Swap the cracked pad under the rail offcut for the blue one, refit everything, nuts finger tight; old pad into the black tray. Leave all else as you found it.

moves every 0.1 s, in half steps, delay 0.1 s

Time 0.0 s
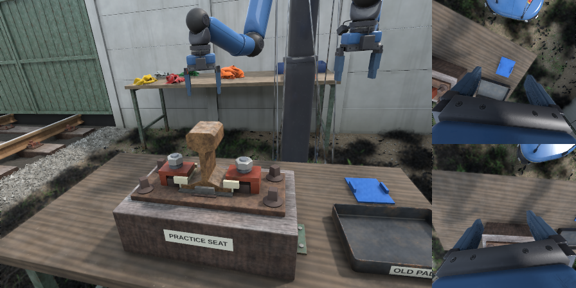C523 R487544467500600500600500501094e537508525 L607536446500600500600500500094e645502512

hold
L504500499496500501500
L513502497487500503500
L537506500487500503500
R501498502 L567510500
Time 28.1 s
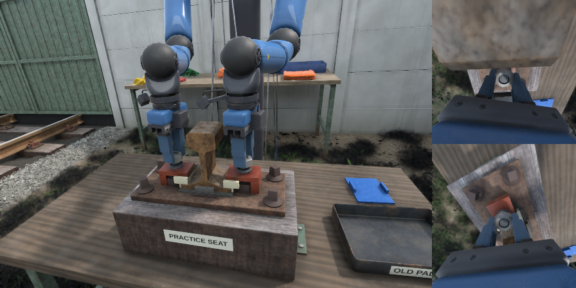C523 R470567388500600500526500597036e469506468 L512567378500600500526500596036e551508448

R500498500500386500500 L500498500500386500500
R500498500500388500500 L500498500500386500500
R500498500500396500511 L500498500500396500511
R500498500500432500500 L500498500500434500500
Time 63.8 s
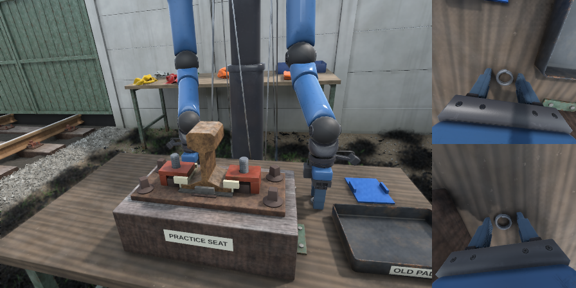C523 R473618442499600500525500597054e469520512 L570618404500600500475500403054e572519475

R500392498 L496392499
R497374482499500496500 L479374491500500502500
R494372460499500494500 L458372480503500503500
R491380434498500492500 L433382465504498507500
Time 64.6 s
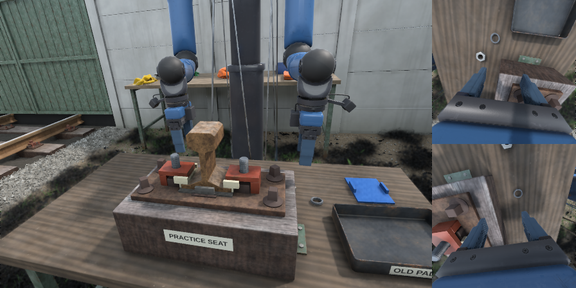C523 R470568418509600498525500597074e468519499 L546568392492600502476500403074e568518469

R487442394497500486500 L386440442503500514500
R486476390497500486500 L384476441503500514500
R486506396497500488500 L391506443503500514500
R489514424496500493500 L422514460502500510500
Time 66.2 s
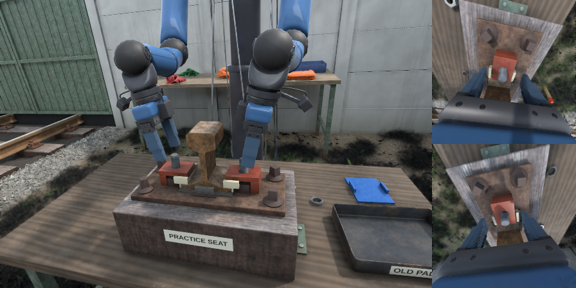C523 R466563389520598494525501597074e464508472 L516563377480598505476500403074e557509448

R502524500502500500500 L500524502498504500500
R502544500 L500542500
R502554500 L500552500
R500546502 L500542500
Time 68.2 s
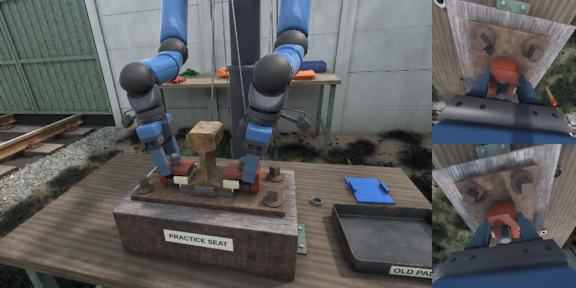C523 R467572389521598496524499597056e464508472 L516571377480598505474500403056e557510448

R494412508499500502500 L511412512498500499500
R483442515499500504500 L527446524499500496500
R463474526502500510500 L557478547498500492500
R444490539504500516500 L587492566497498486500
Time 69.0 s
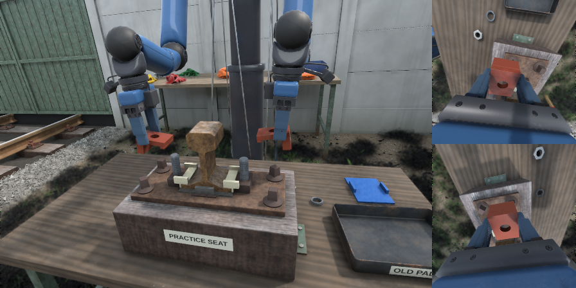C523 R447557403503600500524499597056e461513481 L546557399497600500475499403056e568519474

R434544550503500518500 L603546581497500482500
R439572544504500516500 L595574575498500484500
R442588542504500516500 L588590568496500484500
R446594539504500516500 L583596566496500484500
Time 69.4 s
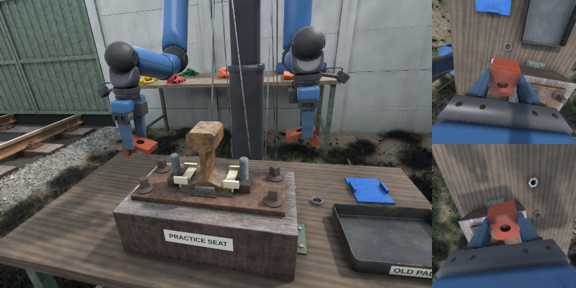C523 R435569412492600502525500597056e461516489 L564569414508600498475500403056e574520496

R450600540503500514500 L580600564496500484500
R454604537503500514500 L576606561497500486500
R466608527502500510500 L555610546498500490500
R479606516500500506500 L534608528499500494500
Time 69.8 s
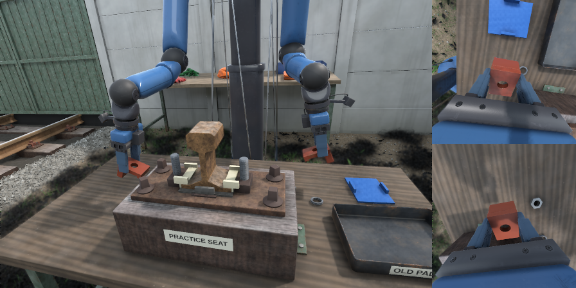C523 R425593420481598506525499597056e460516490 L581593427518598495476500403056e573519508

R491576506 L516580513499500496500
R500542500 L505544503
R501514498 L500514500
L499500502
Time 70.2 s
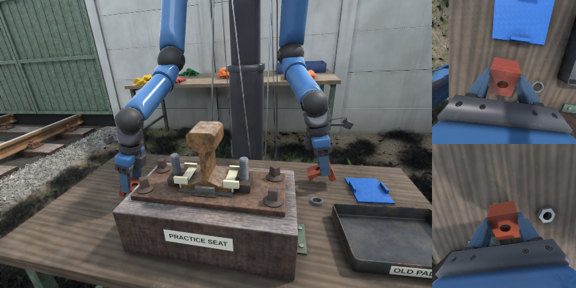C523 R423608421480598505525500597056e458514486 L584608429521598495476500403056e573519506

hold
hold
R500500500500500498500 L500500502
R500506498 L501508504502500501500
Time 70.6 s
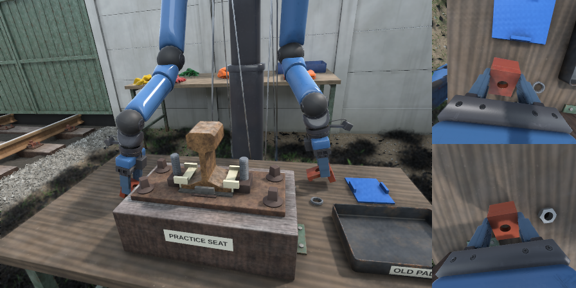C523 R423608422480598505525500597056e458514486 L584608429520598494476499403056e573519506

R500516498500502498500 L500516502
R500524502 L499522502
R500516502500500500500 L499516502
R500510502500498500518 L500510502500500500518
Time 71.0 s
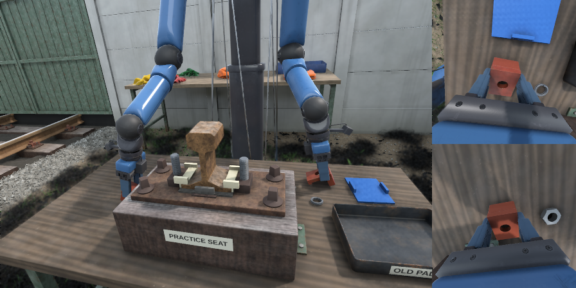C523 R423613421482598505525500597056e456513482 L584613430520598496476501403056e573519504

R500504502 L500504502
R500504502500500500500 L500504502
hold
hold
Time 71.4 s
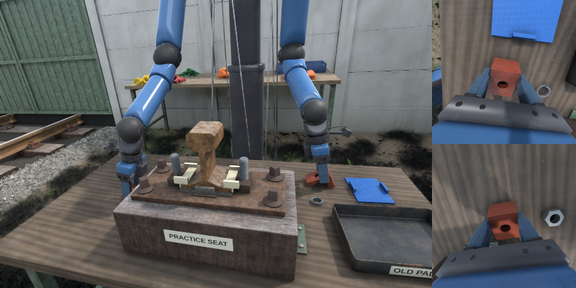C523 R423613421481598505525500597063e456512481 L584614429520598495476500403073e573519503

hold
hold
hold
hold
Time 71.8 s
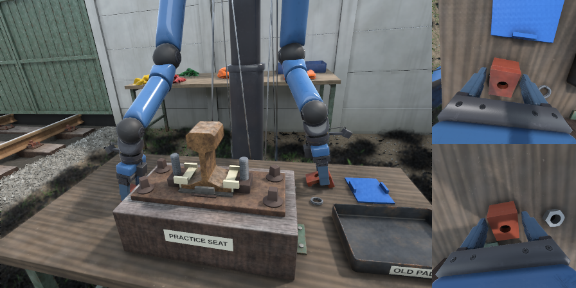C523 R423614421481598505525500597074e456512481 L584614429520598496476501403074e573520503

hold
hold
R500490500 L500488500
R502474500500500500519 L498472500500500500519
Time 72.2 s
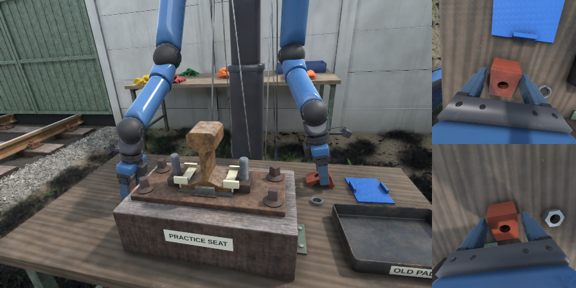C523 R423613421481598505525500597074e456512482 L584613429520598496476501403074e573519503

R507442496500500498500 L491442496500500502500
R515412492499500496500 L478414487501500504500
R532400481498500492500 L455402470502500510500
R550400469497500486500 L430400454503500514500
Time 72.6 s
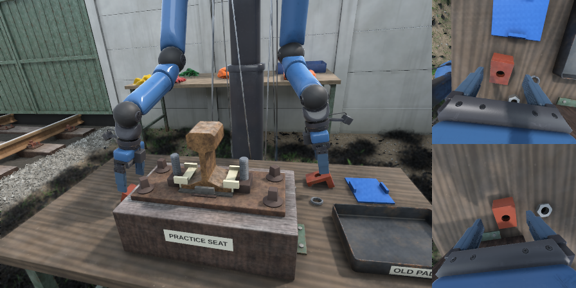C523 R426596419485599504525500597093e460516490 L579597426516599496476500403093e574519506

R558404460496500484500 L415404443504500516500
R560410460497500482500 L410408440504502517500
R562410459497500482500 L410408438504502517500
R562408459496500483500 L408408439504500517500
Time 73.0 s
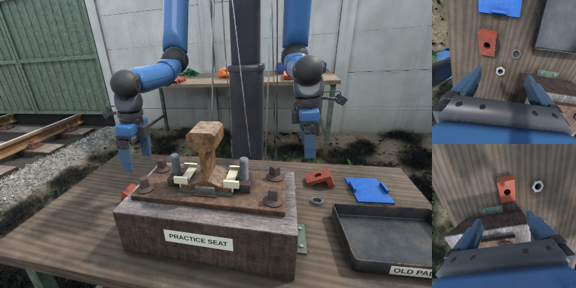C523 R439576411497600501525500597093e461515488 L560576414505600499475500403093e574520493

R564414459496500483500 L406414439505500519500
R567424456495500481500 L401424437505500519500
R573448453495500481500 L394448432505500521500
R576474450496500478500 L389472427506500523500
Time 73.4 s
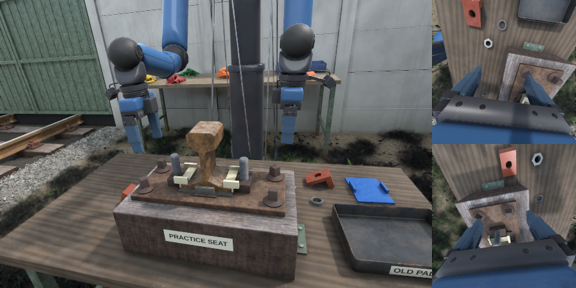C523 R454560401510599497525501597093e462513481 L538560400490600502475500403093e568519473

R578492449496500478500 L388490423506500523500
R576502450495500479500 L388502425505500521500
R569524455493500481500 L398522433505500519500
R557542465494500483500 L416540445503500518500
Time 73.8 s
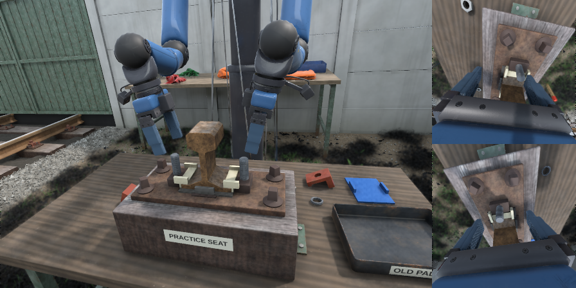C523 R472563389526596493525500597093e464509474 L512562383474596508475501403093e559512454

R536540478 L448540466
R515528492499500496500 L478528485500498506500
R504514499 L495516497
R500506502 L500506500
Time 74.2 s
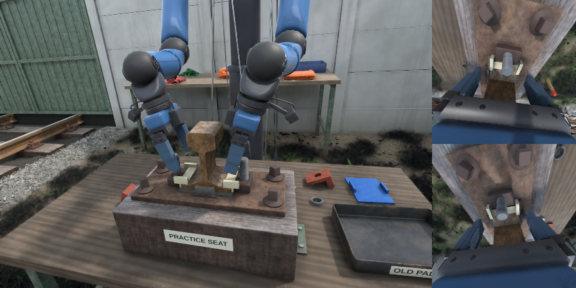C523 R475568387530595493525500597093e465508471 L507568380470595508475500403093e556509449

R500502500 L500502500
hold
hold
hold
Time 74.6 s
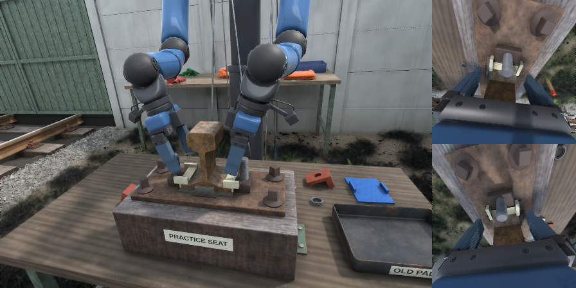C523 R475568387530595492525500597093e465508471 L507568380470595508475500403093e556509449

hold
hold
R500506502500500498500 L500508498
R500518502 L501518496500502498500
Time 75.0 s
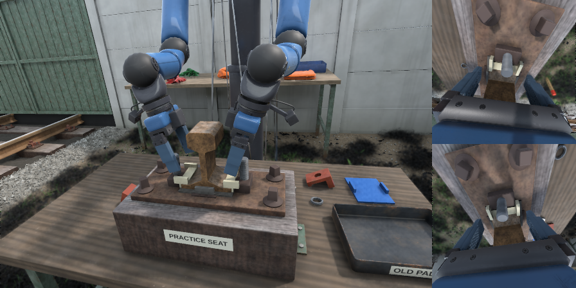C523 R475569387530595492525500597093e465508471 L507569379470595507475500403093e556509449

R500536500 L501536498
R500546500 L500548500500500500500
R500538500 L500540500
R500522500498500500460 L500522500500500500460
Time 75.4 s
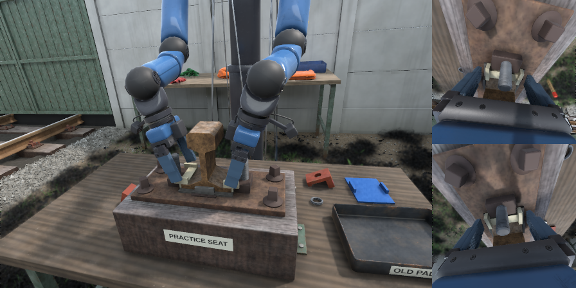C523 R475577387530595492525500597093e465507470 L507577379470595508475500403093e555508447

R500508500498500500460 L500510502500500500460
R500504502500500500460 L500504502500500500460
R500500500500500500460
R500500500500500500490 L500498500498500500460
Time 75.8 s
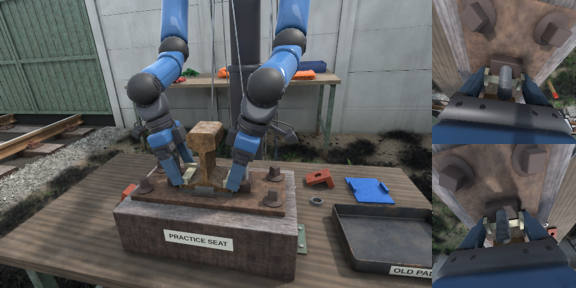C523 R475579387530595492525500597078e465507470 L507579379470595508475500403077e555508447

R500500500500500500490 L500498498500500500490
R500500500500500500490 L500500500500500500490
L500500500500500500490
hold
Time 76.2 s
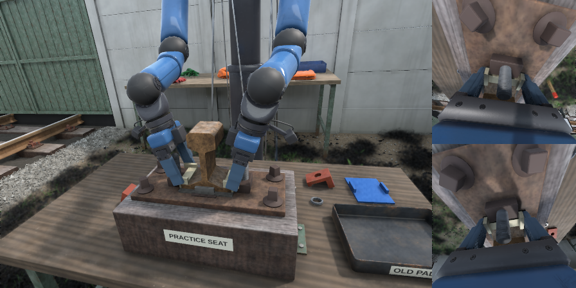C523 R475579387530595492525501597077e465507470 L507579379470595508475500403077e555508447

hold
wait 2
R500488502 L500488500
R500474502 L500472500
R500442500 L500442502
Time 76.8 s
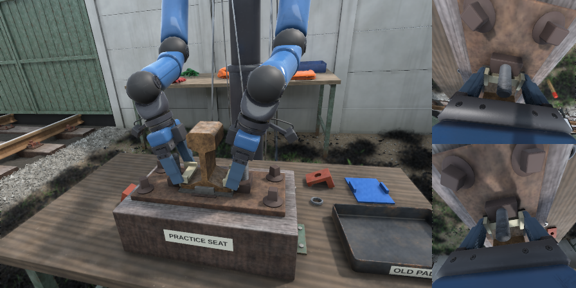C523 R475576387530595492525501597077e465508471 L507576379470595508475500403077e555509447

R499416504 L503416505
R493412520501500504500 L508412516499500496500
R486426543504500509500 L519426532498500490500
R472456577506500517500 L536456561497500482500
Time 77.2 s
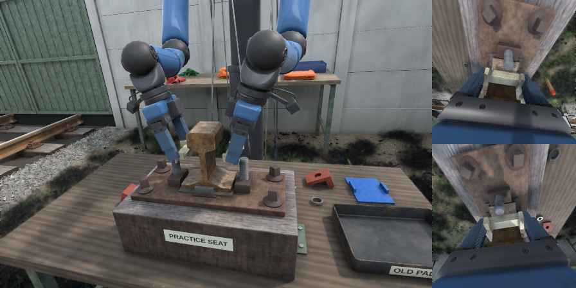C523 R474559391527596492525501597077e465510475 L509559382473596506475499403077e556511452

R462486609506500525500 L549488587495500474500
R457516624507500529500 L556516599493500471500
R456538625509500529500 L559538601493500471500
R459566616509500527500 L555566593495500472500
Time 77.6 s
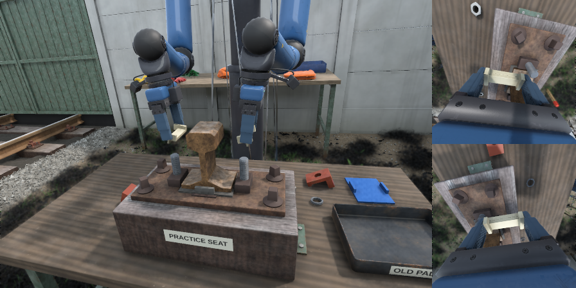C523 R465560416508600497525501597077e467518496 L521561402493600501475499403077e562518470

R463588604506500525500 L550586582496500476500
R465598598506500523500 L546596575495500479500
R468600591505500521500 L543600572495500479500
R471608580505500519500 L537608563495500481500
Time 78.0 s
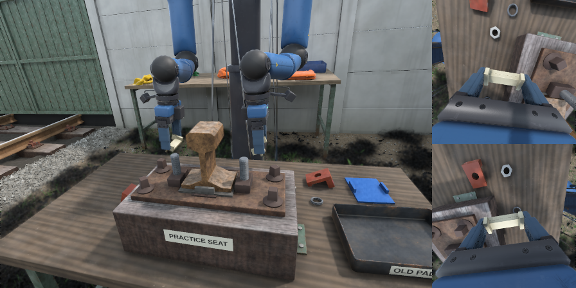C523 R457584440489599502525500597077e469521517 L532584421513599496475500403077e571521486

R477616564504500516500 L529614550497500486500
R489618536502500510500 L518616529498500492500
R497608511 L506610509
R500576498 L500578498
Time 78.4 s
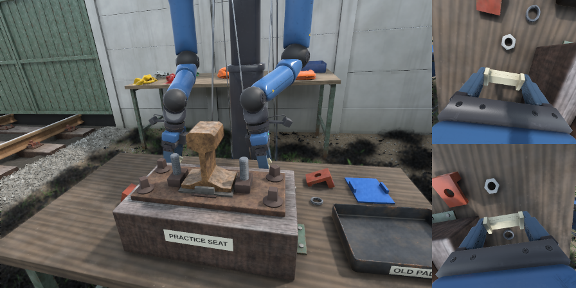C523 R454606447482598504525500597077e469521519 L535606426518598495475500403077e571521487

R500540498 L500540498
R500514500 L500514500
R501502504
hold
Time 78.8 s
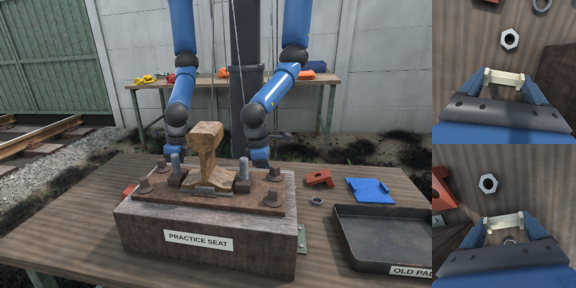C523 R454612447483598504525500597077e469521517 L535612426518598495475500403077e570520486

hold
R500510498 L500510500
R498522499502498500500 L498522500
R498524500 L498524499
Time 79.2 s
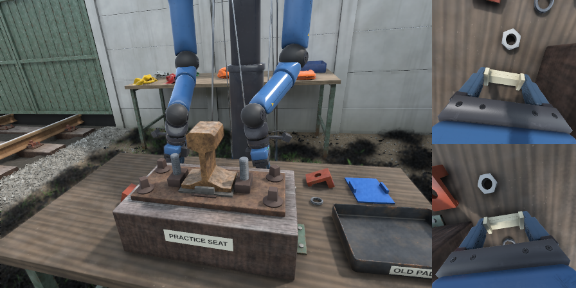C523 R454614447483598505524500597077e469521516 L535614426518598495475500403077e569520485

R500520500500500500515 L500522500500500500515
R500512500 L500514500
R500506500 L500506502
hold
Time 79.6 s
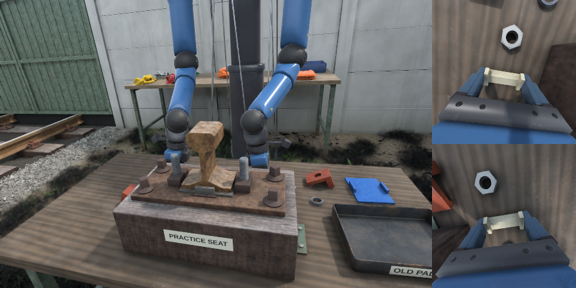C523 R454617447483598504524500597091e468520514 L535617426518598495475500403086e568520483

L500500500
hold
hold
hold
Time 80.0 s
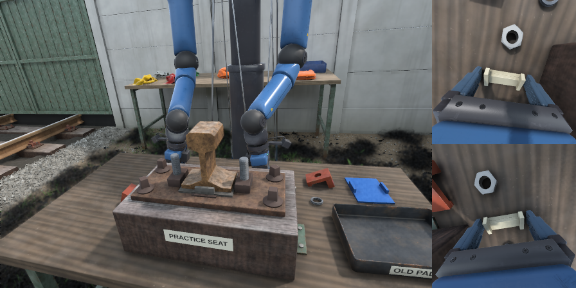C523 R454617447483598505524500597092e468520514 L535618426518598495475500403092e568520483

hold
R500486502 L500486500
R500464500500500500460 L500466500500500500460
R500426500500500500460 L500428500500500500460
R503392495500500498460 L497392497500500502460
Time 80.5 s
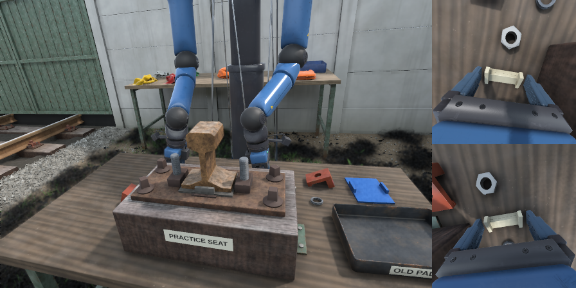C523 R454612447483598505524500597092e469521518 L535612426518598495475500403092e571521487

R511376479497500488500 L488374485503498512460
R520374456494500477460 L477372467508498523462
R529380427491500463500 L463382443511500534500
R537390404490500453500 L450392424511500545500
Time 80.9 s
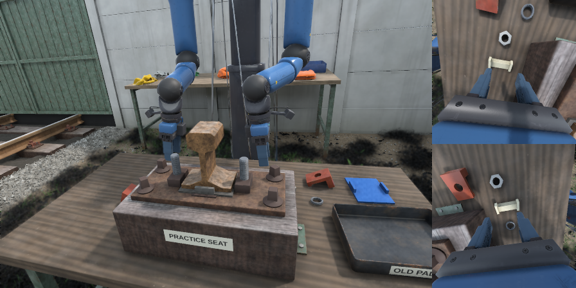C523 R457585440495600500524501597052e469521517 L531585421505600499476500403048e571521487

R541396393489500449500 L445396415513500550500
R542402390488500445500 L443402413514500554500
R548420382485500440500 L439422408515500560500
R552442373484500436500 L436444405516500564500
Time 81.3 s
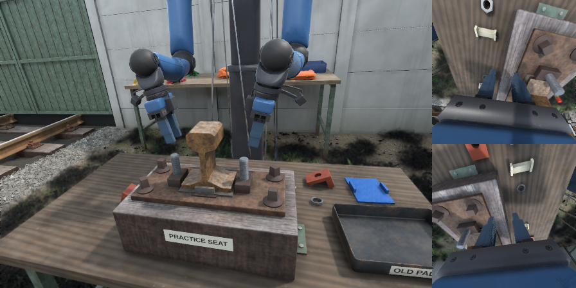C523 R466563417534594491524500597037e464518497 L519564403467594509476500403036e566518469

R549464376484500436500 L438466404516500564500
R543480386485502442500 L444482409515500558500
R532492413489502457500 L458492432511498543500
R518496450494502475500 L476496463505498526500
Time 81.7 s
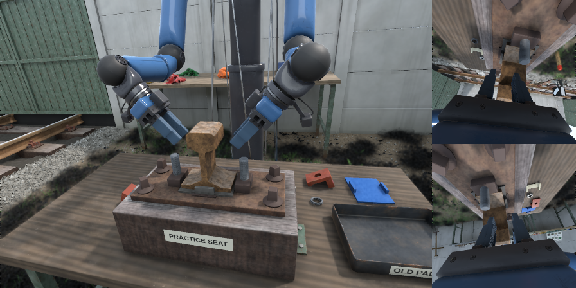C523 R476556391571568483524500597037e457510477 L506557383430568519475501403036e564511449

R509498479495502487500 L490498486501498512500
L496498499
R502500501 L499498502500498502500
R500500500500500500500
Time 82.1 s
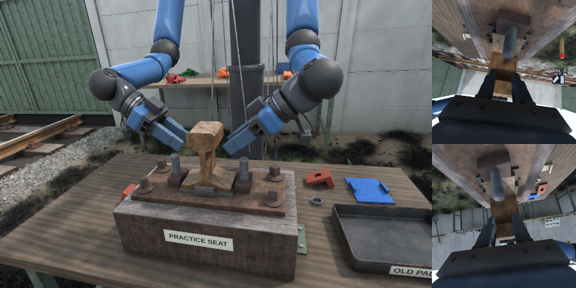C523 R478556387576561480525501597037e456509474 L504556380424562519476500403036e564509446

L500502498500500500500
R500502498 L500502498
hold
hold
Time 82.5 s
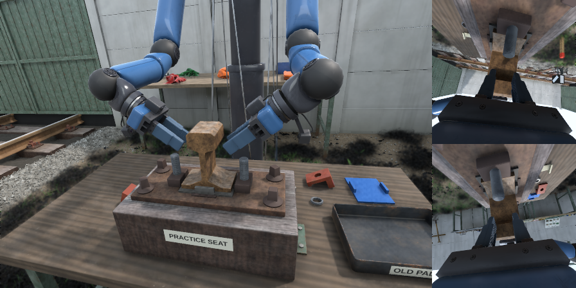C523 R478556386576561480525500597037e456508474 L504556379424562519476500403036e564509446

hold
hold
R504502501 L495502503
R510508499 L489506507
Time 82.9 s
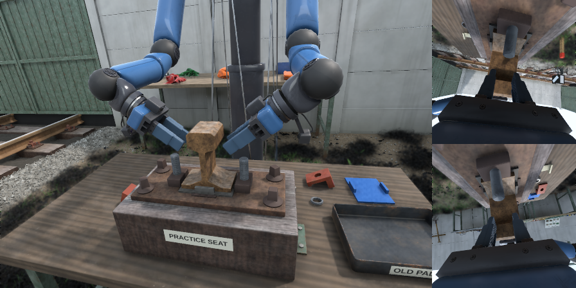C523 R478556387576561480525500597037e456509474 L504556380424562519476500403036e564509446

R521516495 L480514509
R529524493 L471522509
R533526494 L469524508
R531524494 L469524508
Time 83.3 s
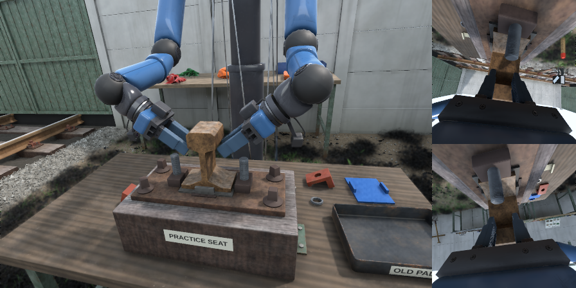C523 R483560385577561481525500597037e458508473 L499560382424562519476501403036e562509447

R523516494 L479516505
R512508497 L488508503
R506504499 L494504501
L496502501
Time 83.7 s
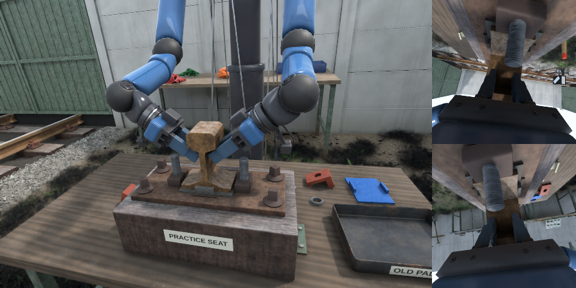C523 R487563384576561480525500597037e459508472 L495564382424562519476500403036e561509446

hold
R504500501
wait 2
R504490501 L497490503
R504476501 L497476503
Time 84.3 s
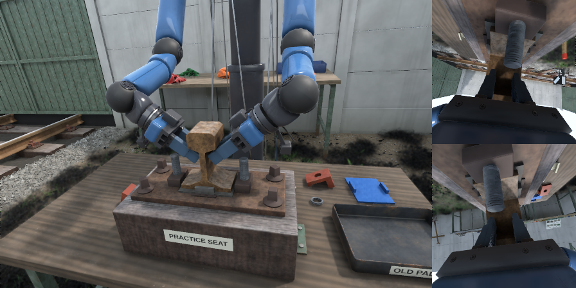C523 R487563384576562480525500597037e459508472 L495563382424562519476500403036e561509446

R504452501 L497452503500500500500
R504422501 L497422503
R507418511 L497418513497500503500
R513440534 L503442536
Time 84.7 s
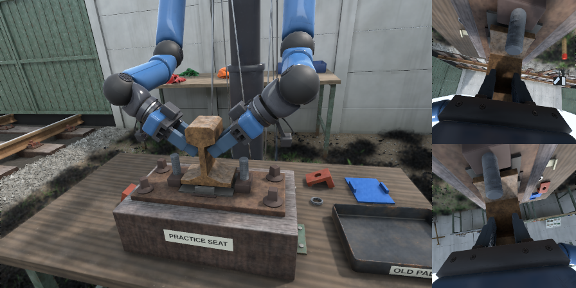C523 R487555384576562481525499597037e460510475 L495555382424562520476501403036e562511449

R523462566 L513464569
R530474592 L520474594
R534484609 L524484611
R535490613498498499500 L523492616
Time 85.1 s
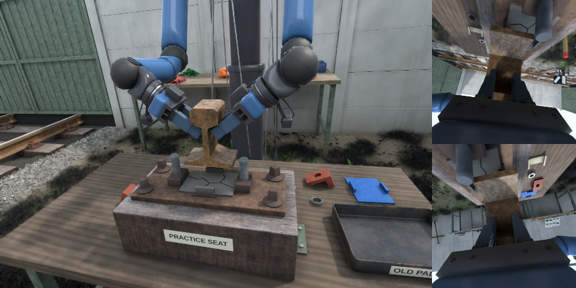C523 R492552402576562480526499597037e464517493 L500552400424562519477501403036e566518467

R535514611 L523514614
R533538603 L521540606
R530560592 L518560594
R526572578 L515572581499504502500
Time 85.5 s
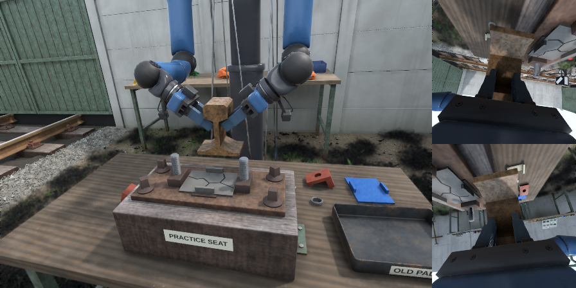C523 R497560422576562480526500597037e468521514 L505560420424562518477501403036e572521488

R521586557 L509586558
R515594535 L503596536
R510594514 L498594517
R507586502 L495584505
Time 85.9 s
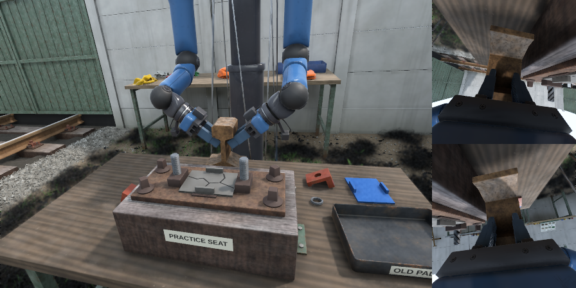C523 R500582433576562480525500597037e469521519 L508582431424562519476500403036e574521492

R506556499 L494554501
R506522499 L496524501
R506498499 L496500501
R506490500 L495490503
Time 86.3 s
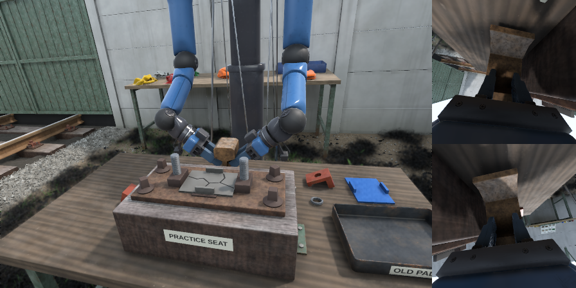C523 R500595432576562481525499597037e468521514 L508595430424562519476501403036e572521487

L495486503
hold
hold
hold
